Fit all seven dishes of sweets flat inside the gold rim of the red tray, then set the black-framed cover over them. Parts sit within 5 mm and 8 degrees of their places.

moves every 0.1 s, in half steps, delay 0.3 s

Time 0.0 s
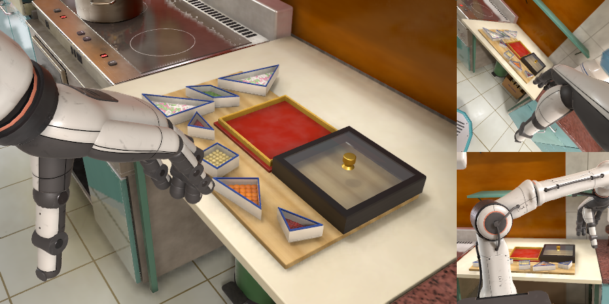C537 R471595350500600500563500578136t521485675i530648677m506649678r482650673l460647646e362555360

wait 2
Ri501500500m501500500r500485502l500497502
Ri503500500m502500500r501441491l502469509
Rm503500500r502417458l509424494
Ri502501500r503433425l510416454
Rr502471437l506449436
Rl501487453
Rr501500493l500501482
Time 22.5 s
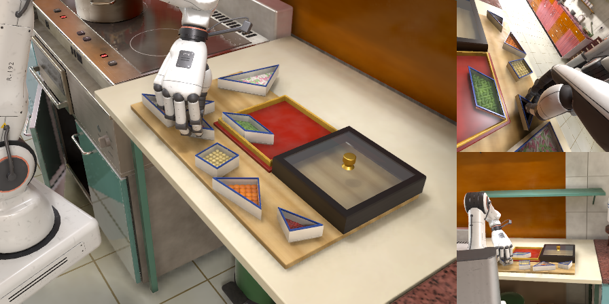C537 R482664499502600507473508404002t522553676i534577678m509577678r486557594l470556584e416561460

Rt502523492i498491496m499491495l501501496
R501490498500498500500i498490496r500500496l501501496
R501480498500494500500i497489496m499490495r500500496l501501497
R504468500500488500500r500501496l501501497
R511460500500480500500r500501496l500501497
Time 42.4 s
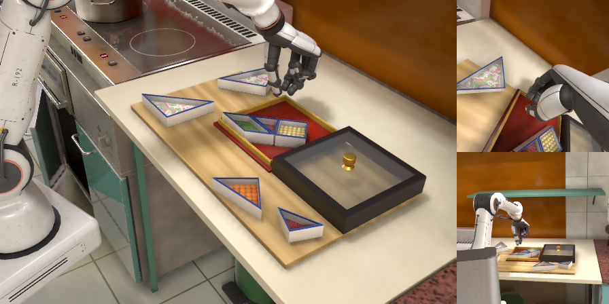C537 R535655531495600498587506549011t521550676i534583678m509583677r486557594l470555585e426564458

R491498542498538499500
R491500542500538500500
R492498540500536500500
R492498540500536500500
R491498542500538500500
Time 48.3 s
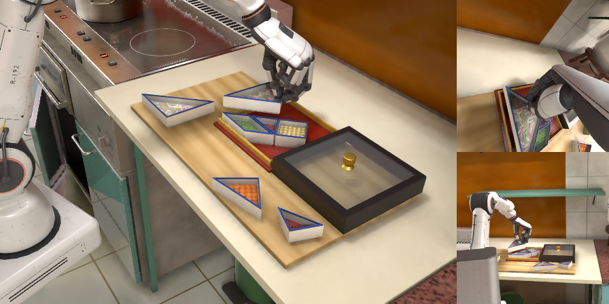C537 R534652518493600503598508481000t521557675i533576677m507576677r486561579l469560572e423562459

R499502502501498498500
R499504502502498496500
R497506501
R498504499503500499500
R498508499
R499512497
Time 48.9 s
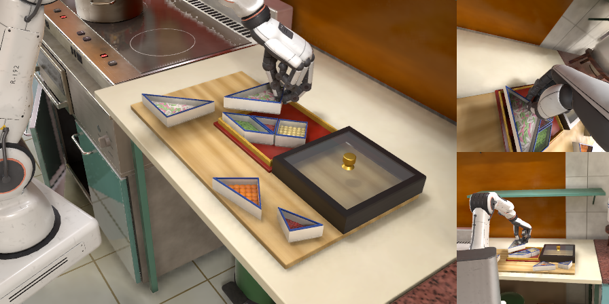C537 R534653518494600503598506482000t521557675i533576677m507576677r486561579l469560572e422562459

R498518495
R498520495t503531486
R498518495
R497516497
R496516498
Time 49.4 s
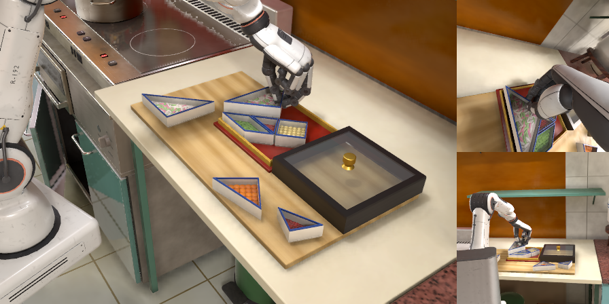C537 R534658518494600504598506482000t521557675i533576677m507576677r486561579l469560572e423562459

R496516498
R496510498
hold
R498498499
hold
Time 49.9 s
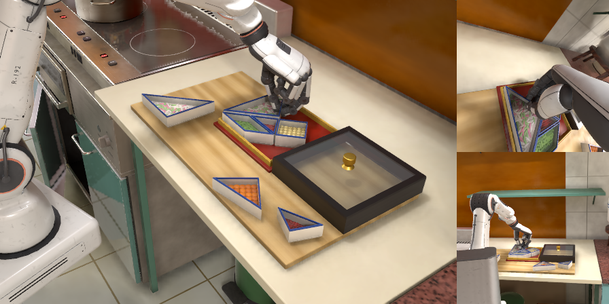C537 R533662518494600504598506482000t520557675i533576677m507576677r486561579l469560572e424563459

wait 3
Rt501516494i499492497m500493497
Rt499500500i500499500m500499500
Rt500499500i500501500m500501500
R499498497t500499500i500502500m500502500
Rt500499500i500502500m500502500
R498496499t500498500i500503500m500503500
R498490499
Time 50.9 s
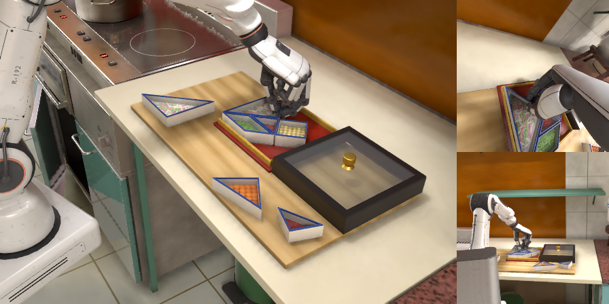C537 R533662518494600504598506482002t520555676i533578678m507577677r486561579l469560572e424563459

R498482499t501498500i500502500m500502500r500499502l500499502
R499474497t501498500i500502500m501502500l500500504
R497468497t501498500r500497508l500498505
R496472490i501502500m501502500r500498505l501497508
R495478481500498500500m501501501r500496506
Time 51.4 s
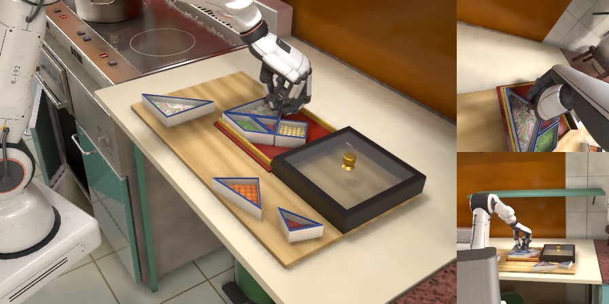C537 R533659518495600504598506482008t521552676i533581678m507581677r486560581l468559574e423562459

R490488457500496500500t500499501m501501501r500498505l501498504
R484494435500494500500l501500502
R479498415499494502500r500500503l501500502
R477498404497494501500r500501502
R478498402497492501500r500501502
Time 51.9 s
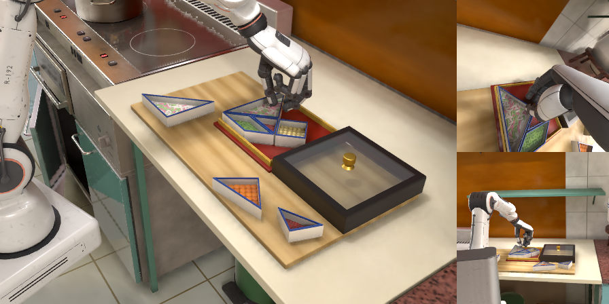C537 R531655509495600504599506485012t521550677i534583678m509583678r486556591l469555583e417559453

R476498401499492502500r500501502
R477500399499494502500
R477500399497494501500
R476498401497492501500
R476498401497492501500
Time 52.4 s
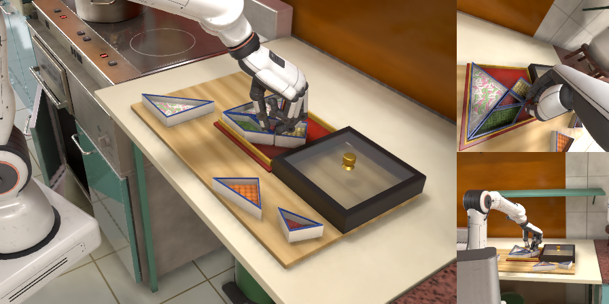C537 R525655482493600503599507491012t521550677i534583678m509583678r486557594l470556584e405556443

R476502401497492501500
R478504406497494501500
R480510418497494501500
R486514436497494501500
R491516459
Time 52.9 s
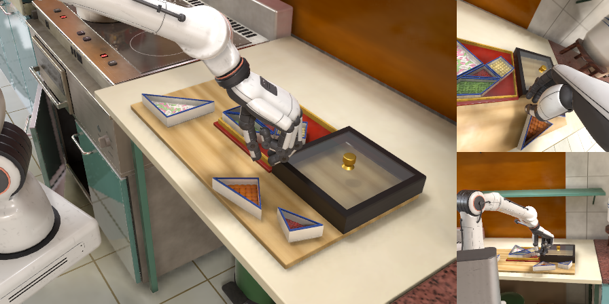C537 R519655455493600501600507498012t521550677i534583678m509583678r486557594l470556584e394555438

R495512481
hold
R498500499
hold
hold
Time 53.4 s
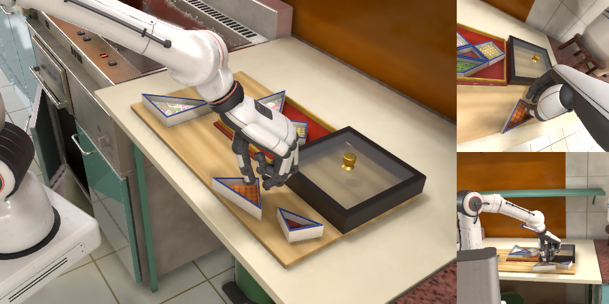C537 R517659445493600500600507501012t521550677i534583678m509583678r486557594l470556584e392555438

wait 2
R500500500
R502500501
hold
R499500502
hold
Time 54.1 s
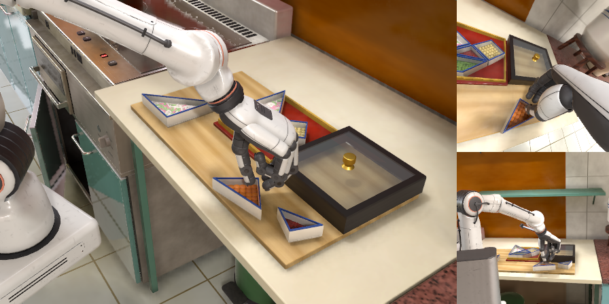C537 R517659445493600500600507501012t521550677i534583678m509583678r486557594l470556584e393555438

hold
R501504498
R499510497501500498500
R499516497
R498518499
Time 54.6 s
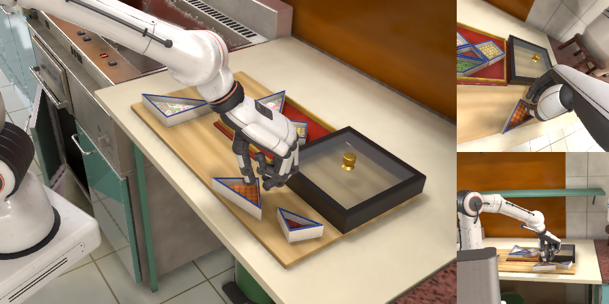C537 R517659445493600500600507501012t521550677i534583678m509583678r486557594l470556584e393555438

R500518500
R500516500
R500510500
R498506499
hold
